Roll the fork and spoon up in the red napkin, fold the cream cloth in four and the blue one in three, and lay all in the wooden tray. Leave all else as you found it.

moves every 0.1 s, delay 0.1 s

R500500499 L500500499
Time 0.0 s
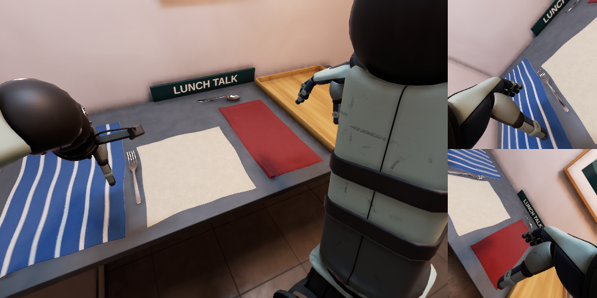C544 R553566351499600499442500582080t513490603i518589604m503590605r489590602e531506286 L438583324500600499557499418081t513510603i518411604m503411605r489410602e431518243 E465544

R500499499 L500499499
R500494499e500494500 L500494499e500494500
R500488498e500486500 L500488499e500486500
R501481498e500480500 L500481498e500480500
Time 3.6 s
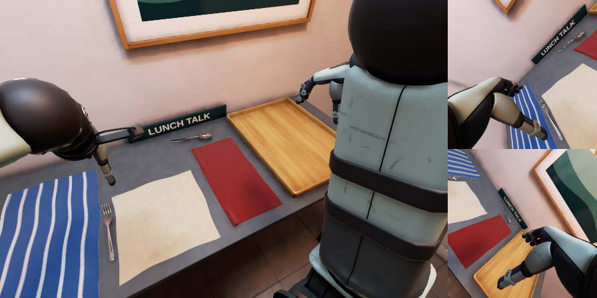C544 R553566351500600499442500582080t513490603i518589604m503590605r489590602e529506284 L438583324500600499557499418081t513510603i518411604m503411605r489410602e429518241 E465544

B507439480
B507437480
B507437481
B507438481
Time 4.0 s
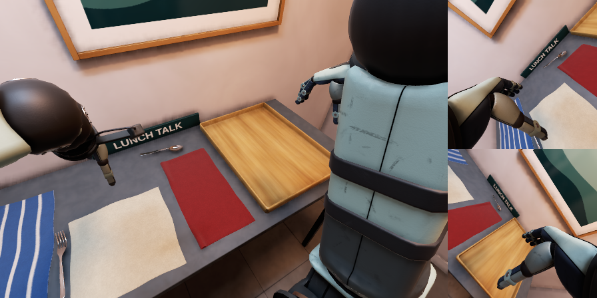C544 R553566351499600499442500582080t513490603i518589604m503590605r489590602e528506284 L438583324500600499557499418081t513510603i518411604m503411605r489410602e429518240 E465544

B507441482
B507444482
B506449484
B505453485
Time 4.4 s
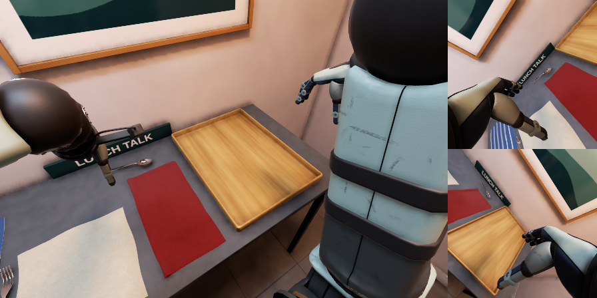C544 R553567351499600499442500582080t513490603i518589604m503590605r489590602e528506284 L438583324499600499557499418081t513510603i518411604m503411605r489410602e429518240 E465544

B505460488
B504466489
B503474492
B502481494
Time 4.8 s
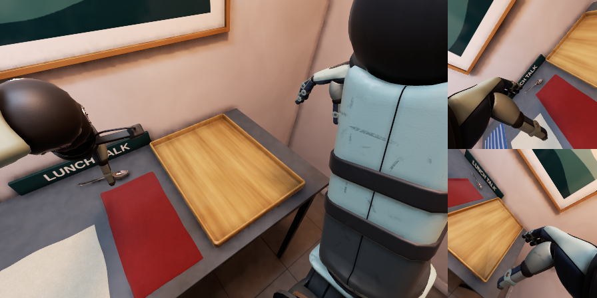C544 R553567351499600499442500582080t513490603i518589604m503590605r489590602e529506284 L437583324499600499557499418081t513510603i518411604m503411605r489410602e429518241 E465544

B502490497
hold
hold
hold
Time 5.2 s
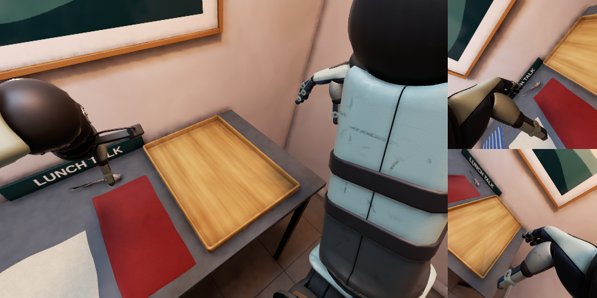C544 R553566351499600499442500582080t513490603i518589604m503590605r489590602e531506285 L437583324499600499557499418081t513510603i518411604m503411605r489410602e431518243 E465544

hold
hold
hold
hold
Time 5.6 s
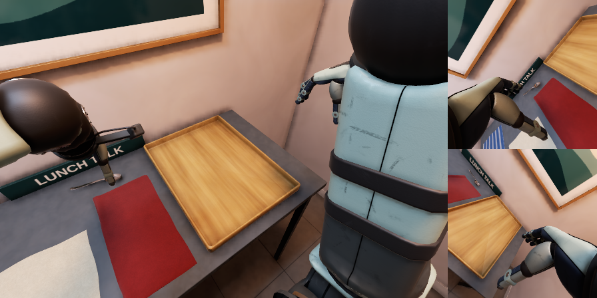C544 R553566351499600499442500582080t513490603i518589604m503590605r489590602e531506286 L438583324500600499557499418081t513510603i518411604m503411605r489410602e431518243 E465544

hold
E507502
E529507
E561515
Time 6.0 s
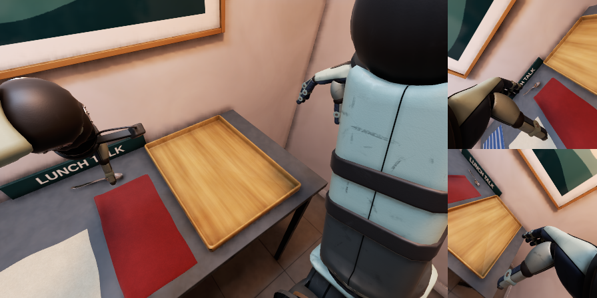C545 R554566350499600499443500582080t513490603i518589604m503590605r489590602e532506285 L439583325500600499556499417081t513510603i518411604m503411605r489410602e431518244 E466544

E593522
E610527
E607526
E584520
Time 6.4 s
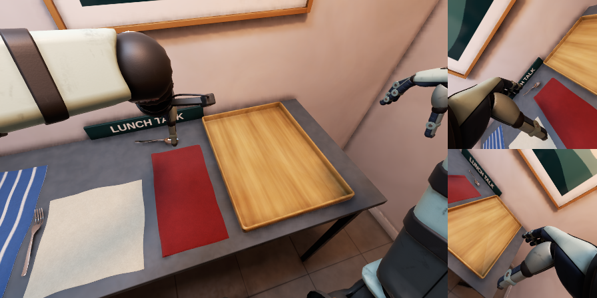C550 R594565324499600500477500597080t513490603i518589604m503590605r489590602e549504272 L476581342499600499523499403081t513510603i518411604m503411605r489410602e440516269 E487549

hold
hold
hold
hold
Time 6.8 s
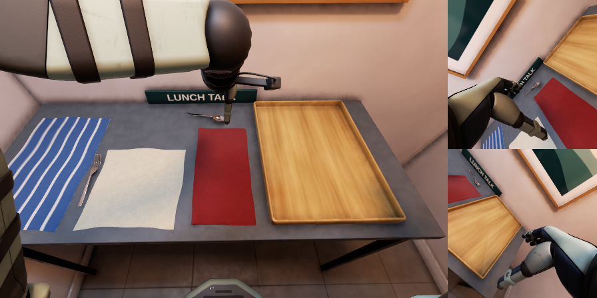C553 R612564302499600500499500600080t513490603i518589604m503590605r489590602e557503260 L502580345499600499501499400081t513510603i518411604m503411605r489410602e450515282 E500553

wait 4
Li499500500m500511500r500504501
Li497500500m500533492r500524499
Li496500500m501547473r501550481
Li496500500m502539461r502549460
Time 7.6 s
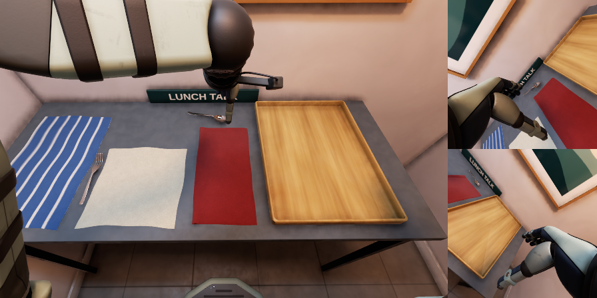C553 R612564301499600500499500600080t513490603i518589604m503590605r489590602e557503260 L502580345499600499500499400080t513510603i517411604m503425604r489418603e451515283 E500553

Lm502519467r502529457
hold
Lm500501494
Lr500500496
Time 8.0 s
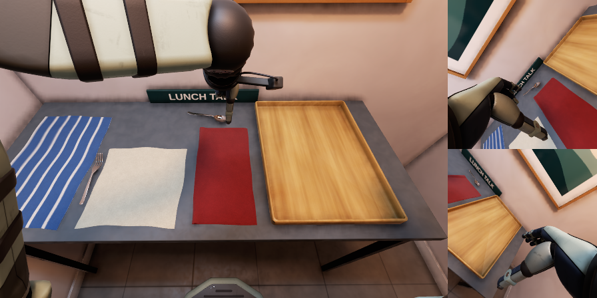C553 R612564301499600500499500600080t513490603i518589604m503590605r489590602e557503260 L502580345499600499500499400060t513511603i513412604m505463564r491467559e451515283 E500553

L493504499500498500500t500498501i500503501
L478513499500492500500t500494501i500506501
L463521499500486500500t500492500i500509496
L454526499500483500500t500490496i500510492
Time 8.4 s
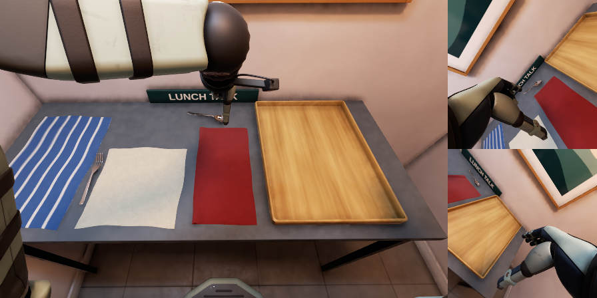C553 R612564301499600500499500600080t513490603i518589604m503590605r489590602e557503260 L499582345499600499505499400057t513509604i513416605m505463563r491467556e449515283 E500553

L451528499501482500500t500490494i500508489
L450529499501481500500i500506489
L450529499500481500500t501500495i501508493
L450529499500481501500i501509496
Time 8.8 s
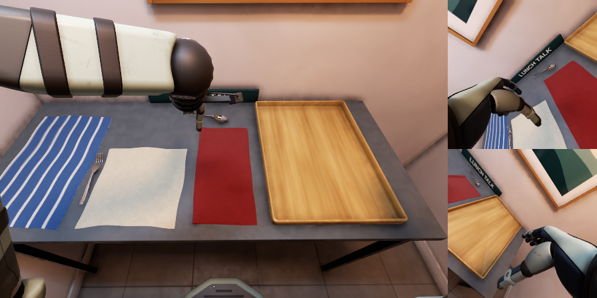C553 R612564301499600500499500600080t513490603i518589604m503590605r489590602e557503260 L479593345499600500530500405032t517491603i513429595m505463563r491467555e441518285 E500553

L450528499500482501500t499505490i501506499
L451528500501482500500t499501489i500503500e487509506
L451528499501481500500t499495491i500503500e489509506
L451528499500481501500t500492494
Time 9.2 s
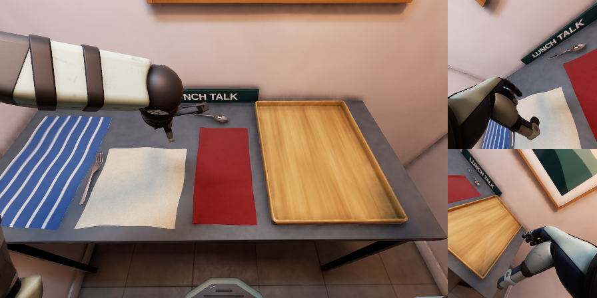C553 R612564301499600500499500600080t513490603i518589604m503590605r489590602e557503260 L459605345499600500554501416031t513494596i514437592m505463563r491467555e434521288 E500553

L451528499500482501500t501490497
L450529500501481500500t500498499i500504499m500500499
L450529500501481500500t500502500i500501500
L451528499500482501500t500499500i500499500
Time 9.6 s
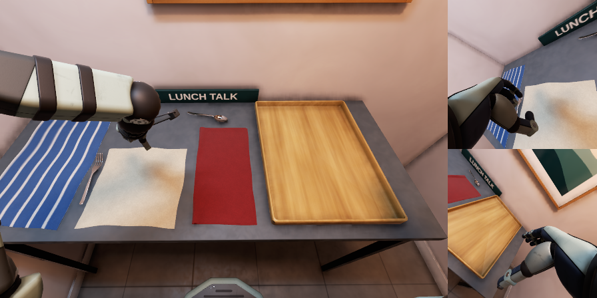C553 R612564301499600500499500600080t513490603i518589604m503590605r489590602e557503260 L438617346499600500575501434021t513485591i514440591m505463563r491467555e428527292 E500553

L451528499500482501500t501496500
L451528499501481500500
L451528500501481500500t500496499i501505499r500500499
L450528500501482501500t500500499i500500501r501500500
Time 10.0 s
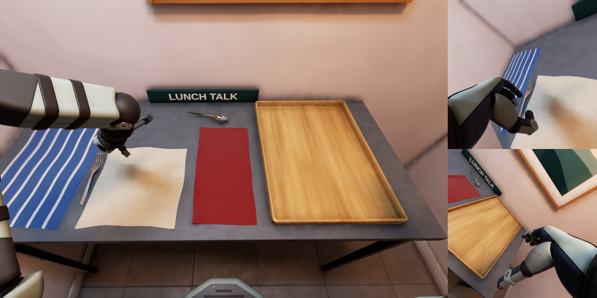C553 R612564301499600500499500600080t513490603i518589604m503590605r489590602e557503260 L418628346498600500590501456020t514483591i514439591m505463562r491467555e421536295 E500553

L450528499501482501500t500499500i500499500e484527507
L450528499501482501500e485529507
L452527499501482500500
L456525499501483500500
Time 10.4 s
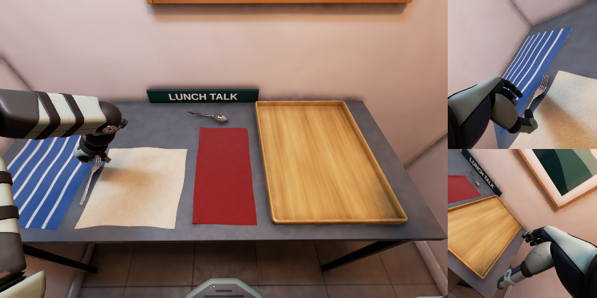C553 R612564301499600500499500600080t513490603i518589604m503590605r489590602e557503260 L397640346498600500598502482018t514482590i514440591m505463562r492467555e415547298 E500553

L465520499500487501500
L481511499500493501500
hold
hold
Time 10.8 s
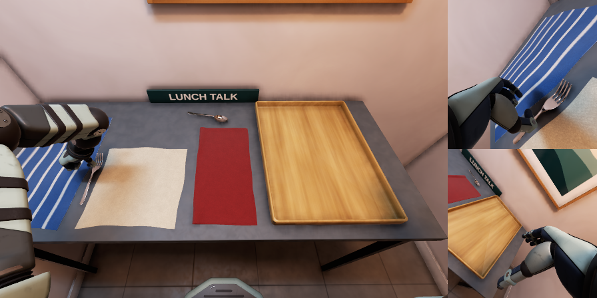C553 R612564301499600500499500600080t513490603i518589604m503590605r489590602e557503260 L383648346497600500600503501018t514481591i514439591m505463562r492467555e413556300 E500553

hold
hold
hold
L501501499
hold
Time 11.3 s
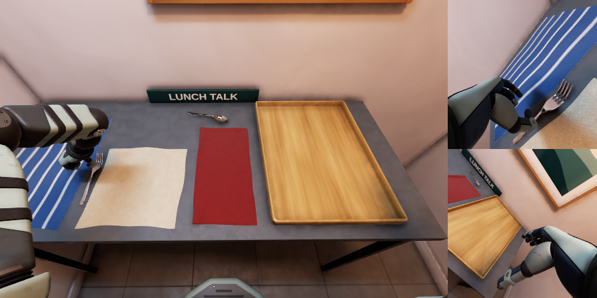C553 R612564301499600500499500600080t513490603i518589604m503590605r489590602e557503260 L383648346497600500600503501018t514481591i514439591m505463562r492467555e413556300 E500553

hold
L500501499
hold
L500502499
L501513499
L502528499500501500500
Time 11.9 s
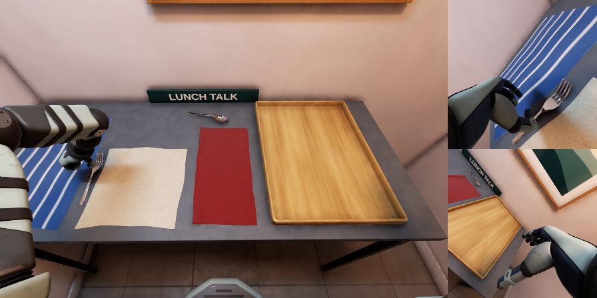C553 R612564301499600500499500600080t513490603i518589604m503590605r489590602e557503260 L383649346497600500600503501018t514481591i514439591m505463562r492467555e413556300 E500553

L502532499
L501527500
L500522499
L500520498
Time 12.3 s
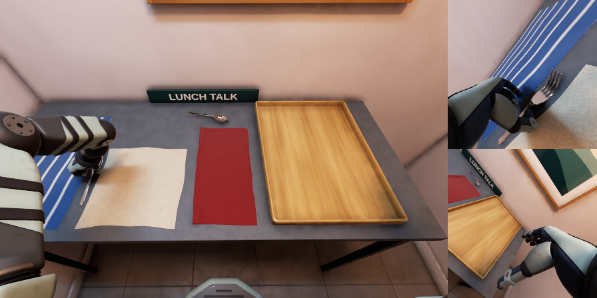C553 R612564301499600500499500600080t513490603i518589604m503590605r489590602e557503260 L384660346497600500600503500018t514481591i514439591m505463562r492467555e415564303 E500553

L500514499
hold
Lt501501502
Lt501502502i500501501
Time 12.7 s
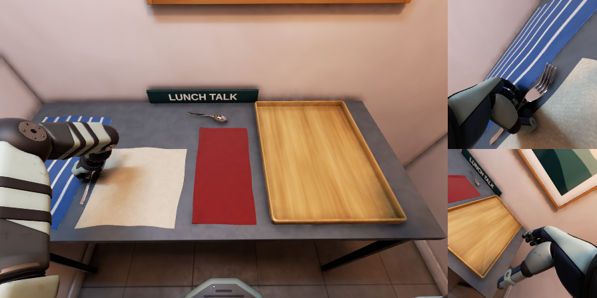C553 R612564301499600500499500600080t513490603i518589604m503590605r489590602e557503261 L383663347497600501600503500017t513481589i514439591m505463562r492467555e415568305 E500553

Lt501501502i500500501
L499506498t501497502i500504501
L500504498
L499503499i500504501
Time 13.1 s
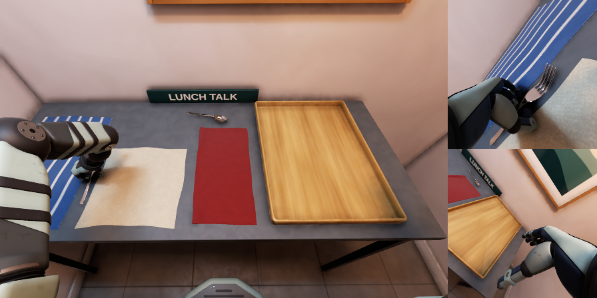C553 R612564301499600500499500600080t513490603i518589604m503590605r489590602e557503261 L384663346497600500600503500016t513480590i514440591m505463562r492467555e415567304 E500553

L499503499t501497501i500504501
Li500505500
Lt501497500i501505500
Li501505500
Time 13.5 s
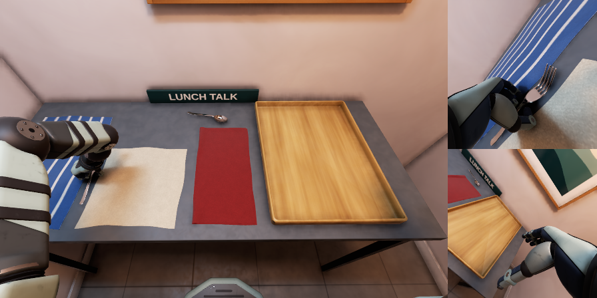C553 R612564301499600500499500600080t513490603i518589604m503590605r489590602e557503260 L384663346497600500600503500011t514477590i515445591m505463562r492467555e415567304 E500553

Lt501497500i501505500
Li500504501
Lt500497501i500504501
Lt500497501i500504501
